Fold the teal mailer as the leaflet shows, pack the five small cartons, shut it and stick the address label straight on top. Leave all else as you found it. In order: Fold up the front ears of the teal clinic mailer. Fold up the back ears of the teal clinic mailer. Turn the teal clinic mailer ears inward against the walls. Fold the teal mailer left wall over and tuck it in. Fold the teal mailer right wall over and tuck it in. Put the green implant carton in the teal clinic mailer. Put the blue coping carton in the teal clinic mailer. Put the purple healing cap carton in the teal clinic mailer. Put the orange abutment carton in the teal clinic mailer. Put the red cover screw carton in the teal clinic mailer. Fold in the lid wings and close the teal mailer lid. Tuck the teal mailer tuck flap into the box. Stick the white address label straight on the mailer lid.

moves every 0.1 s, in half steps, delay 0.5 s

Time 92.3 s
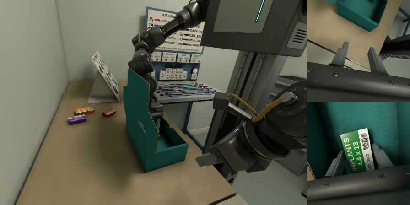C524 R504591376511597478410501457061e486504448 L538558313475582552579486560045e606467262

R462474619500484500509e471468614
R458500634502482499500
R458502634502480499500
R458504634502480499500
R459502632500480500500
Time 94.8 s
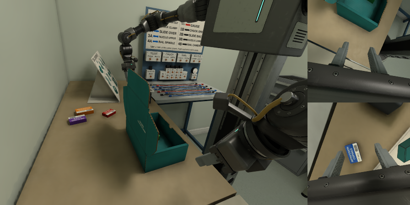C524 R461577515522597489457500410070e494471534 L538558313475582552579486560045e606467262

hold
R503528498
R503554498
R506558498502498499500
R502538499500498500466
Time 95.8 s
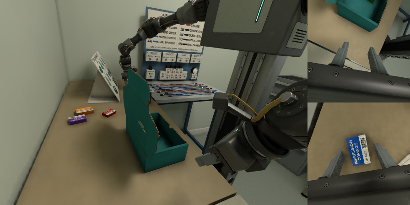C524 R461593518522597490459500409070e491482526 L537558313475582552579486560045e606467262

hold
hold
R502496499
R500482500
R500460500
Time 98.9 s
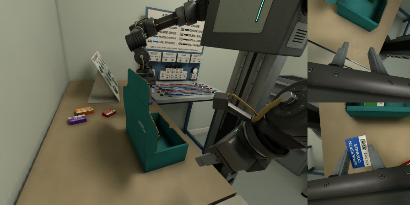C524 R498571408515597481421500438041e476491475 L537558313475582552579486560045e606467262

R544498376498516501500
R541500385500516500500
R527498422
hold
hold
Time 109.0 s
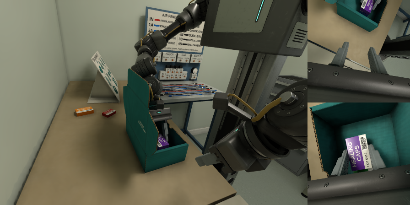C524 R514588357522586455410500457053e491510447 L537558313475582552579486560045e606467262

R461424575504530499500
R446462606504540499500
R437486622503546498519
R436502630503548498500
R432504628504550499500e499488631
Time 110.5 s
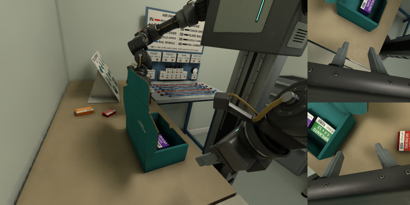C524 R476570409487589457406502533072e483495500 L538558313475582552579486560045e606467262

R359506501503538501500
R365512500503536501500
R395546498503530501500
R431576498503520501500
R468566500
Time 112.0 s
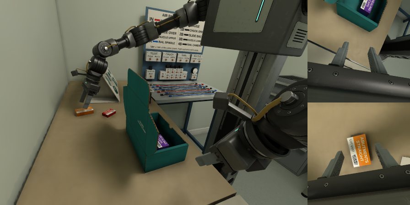C524 R415583413467591476440500580072e478495471 L538558313475582552579486560045e606467262

hold
hold
hold
hold
R500496500
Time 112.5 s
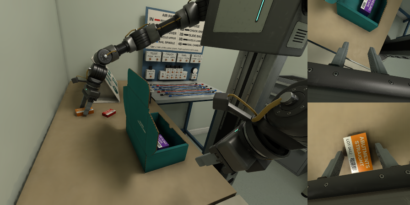C524 R415592413468591475440500580062e481500464 L537558313475582552579486560045e606467262

R500482500
R500460500
R503422501e475460548
R513392501500498500500
R552398501502486499500
R595428501502474499500
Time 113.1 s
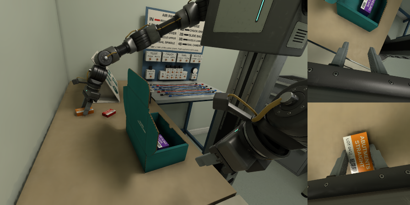C524 R415593413467591475440500580047e481500465 L538558313475582552579486560045e606467262

R624466501499466498500
R635488500499464498500
R643500500501462497500e517506561
R644502499501460497500e516506549
R642504496499460498500e514506539
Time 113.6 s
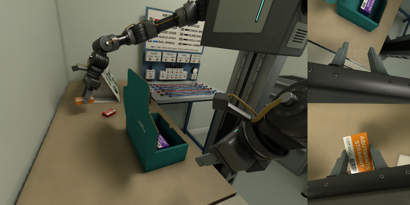C524 R421573413468591474436500577047e477491482 L537558313475582552579486560045e606467262

R642504489499460498500e514514524
R639502474499458498500
R636502459501456497500
R625502435502450499500
R613502417500444500500
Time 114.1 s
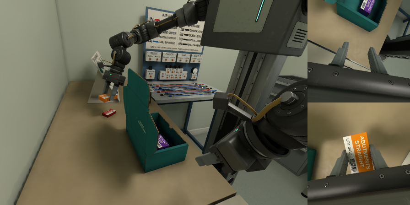C524 R457570413479591465414500551047e481493497 L537558313475582552579486560045e606467262

R593502398500436500500
R577502392500430500500e488504382
R565500386500424500500
R554498394500430500500
R535498430499454498500
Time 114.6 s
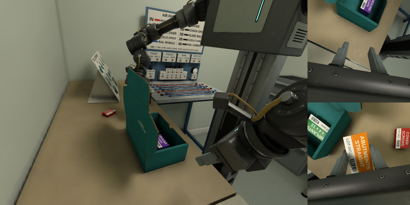C524 R486570403492591460402500518047e481498489 L538558314475582552579486560045e606467262

hold
R502500499
hold
hold
R500538500
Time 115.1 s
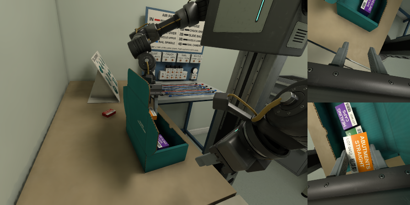C524 R503571377516591463408500461047e480498461 L537558313475582552579486560045e606467262

R502574499
R502582503
R501560504501500502510
R501532504
hold
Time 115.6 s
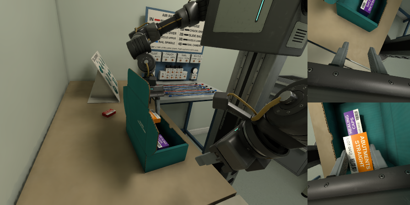C524 R504573375518591463409500458047e481499460 L538558314475582552579486560045e606467262

hold
R500492500
R498448504500502500500
R491402516500506500500e465448516
R474404551503522501500
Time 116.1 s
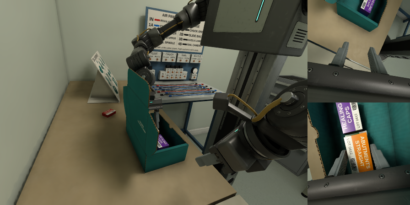C524 R504586376518591463410500457057e485506460 L538558313475582552579486560045e606467262

R457442594509538499511
R442478621512550499500
R431496626512552499500
R414504611509546499500
R394506593509540499500e499470580
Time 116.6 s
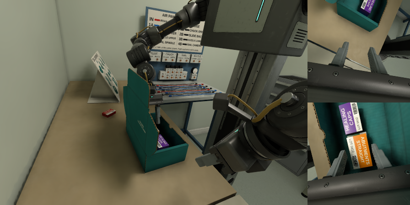C524 R503572379515592463407500463057e480499464 L538558313475582552579486560045e606467262

R376506570509538499500e496468551
R366508552510540500500e492472524
R358510533510546500500e490480492
R362520521510550500500
R390550509508542502500
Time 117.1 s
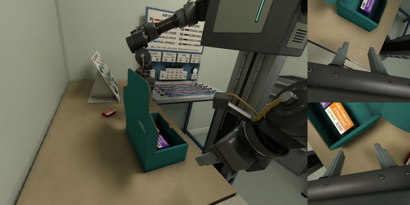C524 R487569405503594467400502499068e479493489 L538558314475582552579486560045e606467262

R428582505507530503500
R466570504504516502500
hold
R500504500
hold
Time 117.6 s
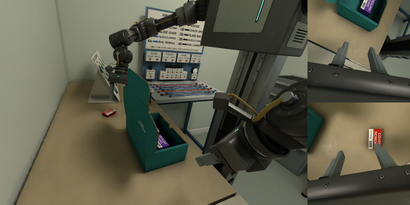C524 R452574415492597476408502538068e477490487 L537558313475582552579486560045e606467262

hold
R501528497500502500500
R499552498500504500500
R502558499502504499500
R501538497500504500466
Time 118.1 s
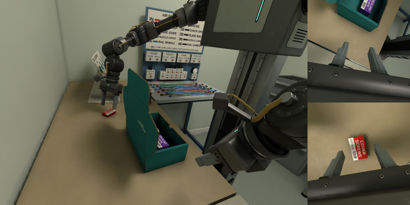C524 R447583416489597478410500545068e478494483 L538558313475582552579486560045e606467262

R500520500
hold
hold
hold
hold
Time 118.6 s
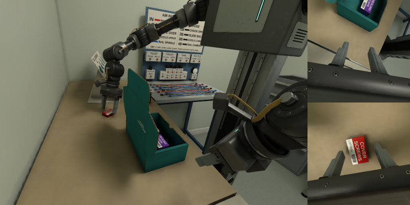C524 R447592415489597479411500546068e480499480 L537558313475582552579486560045e606467262

R500496500
R502482499
R501460497
R502422499500498500500e480458521
R510396500500494500500e476444528
R546398500500480500500
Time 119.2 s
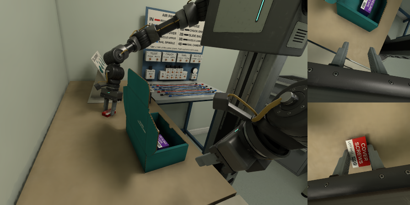C524 R447593415489597479412500547039e481499480 L538558313475582552579486560045e606467262

R590430497502464499500
R620464492502452499500
R630488482501450497500
R630502468501456497500
R626504451499460498500
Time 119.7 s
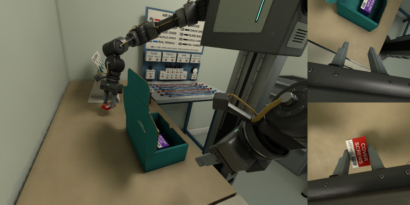C524 R449577415489597478411500545039e477490486 L537558313475582552579486560045e606467262

R616502432500462500500
R603500416500462500500e498514405
R584500400502458499500
R568500386502454499500
R559500380499450498500
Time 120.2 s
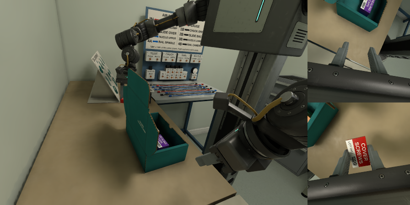C524 R480571409498597476400500506039e478492485 L538558313475582552579486560045e606467262

R552500388500454500500
R533498427498470501500
R516498467
hold
hold
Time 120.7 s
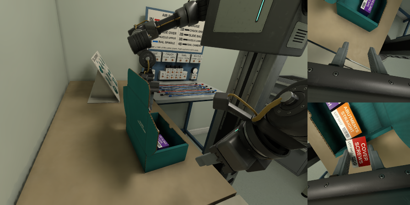C524 R499571387507597477403500474039e479495457 L538558313475582552579486560045e606467262

hold
hold
R500530500
R500554500
R501558502
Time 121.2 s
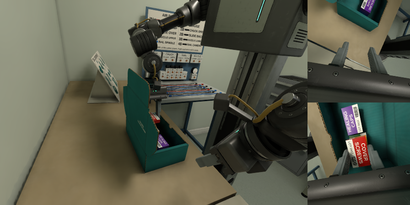C524 R505571374510597478410500457039e481495447 L538558313475582552579486560045e606467262

R498536501500500500510
hold
R500504500
hold
L497496502503500501500
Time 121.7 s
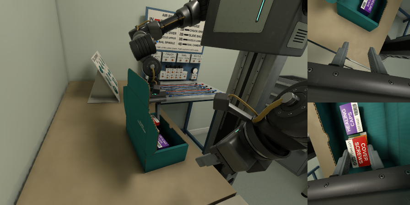C524 R505579375510597478410500457039e483499447 L538558313475582552579486560045e606467262

L470480516513494501500
R499494503 L437466525522490504513
R497460507499502498500 L415466509529498514500
R492424513495504496500 L407478483530508526500
R482414534489510491500 L407486462527516537500
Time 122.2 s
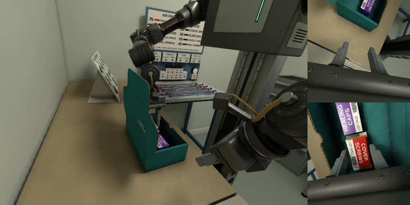C524 R505581375511597478410500457049e484500447 L537558313475582552579486560045e606467262

R472430558484514484491e466472607 L410490457527518540500
R462446579481518479500 L408492461524518539500
R456454588477520477500 L407492476522516536500
R455460591476522475500 L410496506514510524500
R453460587475522474500 L419498530507506514500
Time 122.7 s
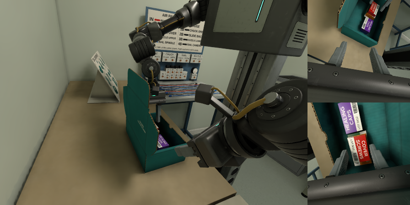C524 R504570377512596474408501460049e480496453 L518551313466564569582485555058e598472264

R450456580472518476500 L449498532
R444454567469512480500 L478498515
R429454534462498490500 L498500501500498500500
R415456495457484500500 L502500499
R404462466452474508500
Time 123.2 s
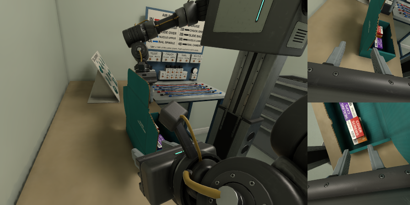C524 R494559395522587457404511473040e478492489 L498550309462543582590498543058e579481274

R410466457455472511500
R443480469471482510500
R477490487487494506500
hold
hold
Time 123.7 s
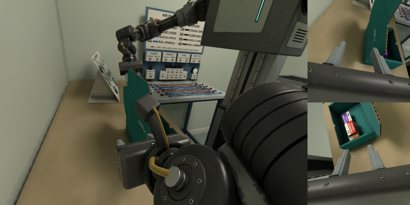C524 R478548404531568433406512468040e482489504 L494549312462542582590499543058e577482275

hold
hold
hold
R498502501 L499502498
R501502502
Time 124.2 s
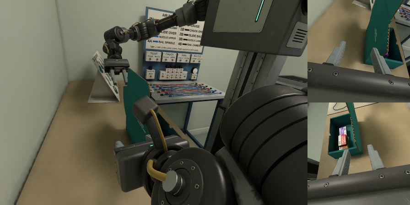C524 R468544399535557426410500457040e480489500 L494550312462542582590499543058e577482275

hold
hold
hold
R518502462496500498500e495506479
R538502424495500496500e494520456
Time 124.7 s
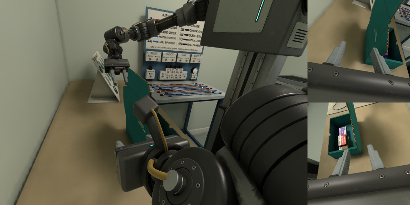C524 R467545399535557426409500458040e480489500 L494550311462542582590499543058e577482275

R552502398493500497500
R550500399494500499500
R550498399
R545496407497500499500
R531498438
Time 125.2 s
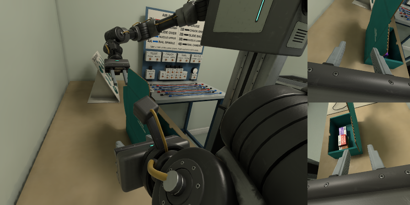C524 R470545395536556425409501458040e479491496 L494550312462542582590499543058e577482275

hold
hold
R499498503500500500460
hold
hold
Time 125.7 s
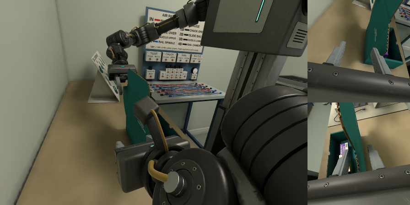C524 R482545370537553423410501457040e479497480 L494550311462542582590499543058e577482275

hold
hold
hold
L502500503
L515498514
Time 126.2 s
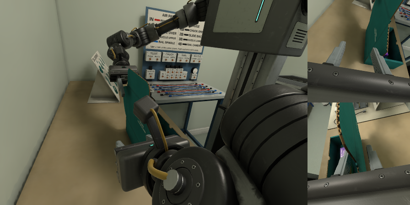C524 R482545370536553423410501457020e479497480 L494550312462542582590499543058e577482275

L530498526
L539498529
L542500527e540494480
L539500529
L534500533
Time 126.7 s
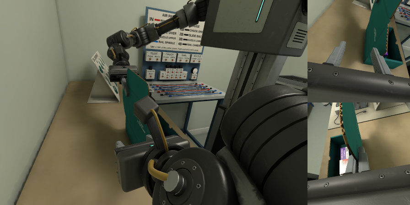C524 R482545370536553423410501457003e479497480 L495550312462542582590499543058e578482275

L525500541
L515500548
L501500555
L489500556
L474500551
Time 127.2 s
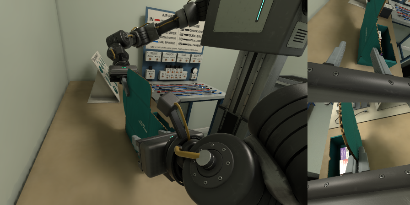C524 R482545370538553424411501455003e479497479 L503550319461543582590499543058e587481270

L464500546500500500492
L459498540
L461498531501500502474
L471498522
L481498515
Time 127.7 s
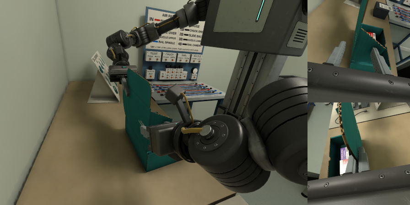C524 R482545370537553424410501456003e479497480 L504550331462543582590499543058e587484271

hold
L498500504
hold
L498500501500498500470
hold
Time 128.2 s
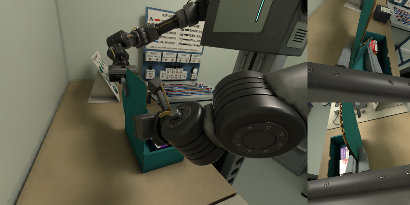C524 R481545370536553423409500458003e479497480 L496550338462542582591499542031e580486275

hold
hold
hold
hold
hold
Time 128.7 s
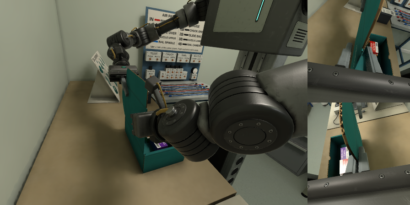C524 R481545370536553423409500458003e479497480 L495550339461542582590499543024e580486276

hold
R504500502500498500532
R502500503
hold
hold
hold
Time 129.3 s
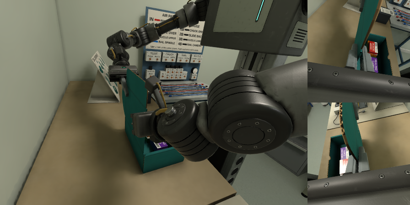C524 R481545369536553423409500458003e479497480 L496550339463542583591499542008e579486276

hold
R491506523499500498500
R475516560
R462526593496500498500
R455528605493500497500 L501500502
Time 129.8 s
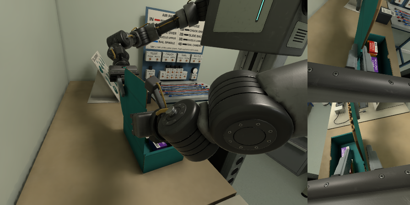C524 R482545370536553423410500457035e479497480 L495550339461542582590499543008e580486276

R476526593497500499500
R513522569504500502500
R544514540
R555510521
R555504506503500501500
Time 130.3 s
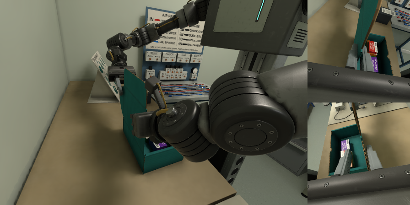C524 R475549385537551422410500457035e481497491 L495550339461542582590499543008e580486276

R553500493
R545500481e503508498
R538500470e498508487
R533504466496498505500 L506500501496496508500
R532512469491498518500 L522502512489498519500e532498483
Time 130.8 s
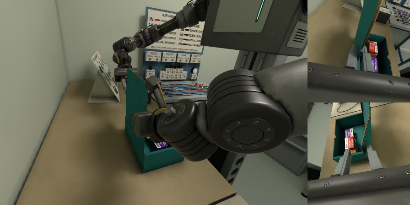C524 R483552395536553423409500458035e485498502 L496550340463542583591499541008e579486276

R531520482484500530500 L533504516484498530500e544500480
R529522497483500536500 L538506520483498536500e548506482
R526524509483500536500 L537508519483500536500
R524528510485500534500 L534512518483500536500
R521530510488500525500 L530514516485500534500
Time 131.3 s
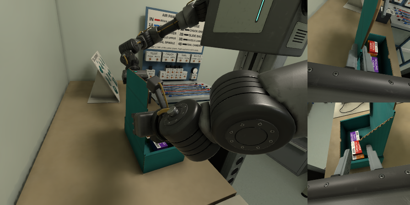C524 R492554389534553422410495457035e487501501 L497550340460542581591505542008e582486274

R521530510492500513500 L529516514485500534500
R523530509 L529520514485500534500
R523530509 L526522514485500534500
R512506521508502497500 L523522513485500532500
R496468544520506491500 L517518508488500522500
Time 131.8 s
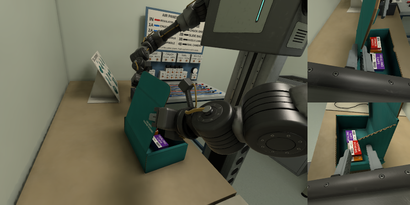C524 R499561390519549415416463460035e494508508 L506552344445539574582541539008e593489271

R486428551529506485465 L512514507493500514500
R492406539530506484500 L509512503493500512500
R502396518529504485500 L508510504495500511500
R509392503527502487500 L507510503497502509500
R520404479524502486500
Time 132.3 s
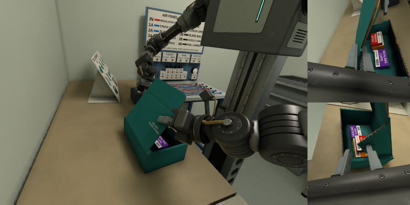C524 R502562395518553417415467460035e497507512 L512556347437533570570564533008e600495272

R530426451521500488500e439456406
R538458424516500492500e447478382 L500504500500500500500
R541482407511500495500
R545500399509500496500
R544504398508500497500
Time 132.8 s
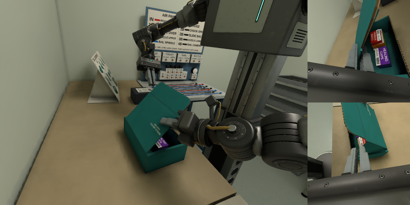C524 R503538399523568430410487458000e484491509 L513558348434530569564571530008e602497273

R544506398508500497500
R544506398506500498500
R545506399506500498500
R544504398506500498500
R536504420506500498500
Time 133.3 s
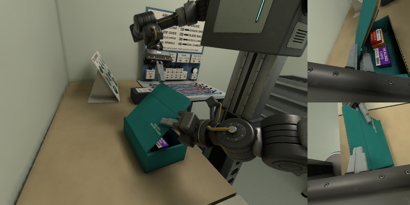C524 R513534377526573437410496457000e476490478 L513558348434530569564571530008e602498273

R520502455
hold
L500502500
hold
hold
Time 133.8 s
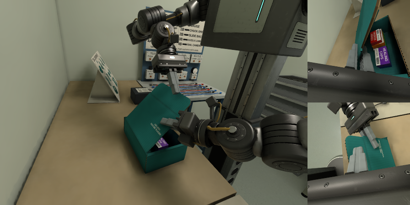C524 R524535353528576442410500457000e479491448 L513558348434530569564571530008e602498273

hold
R500498500
hold
R501498502
hold
